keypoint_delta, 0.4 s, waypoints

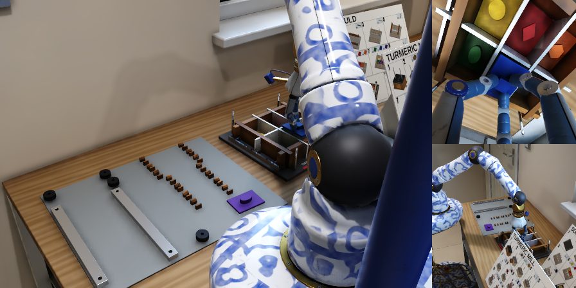R 226 579 1012, -1 100 -1, 76 1 65, 21, tips 0 -18 146, 15 9 147, -17 9 146. Base. Camera 662, 0 54 84, 100 -1 0

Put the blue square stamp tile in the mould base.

R500511500511499510489499491t500507497i488496495m512494494 B500501500
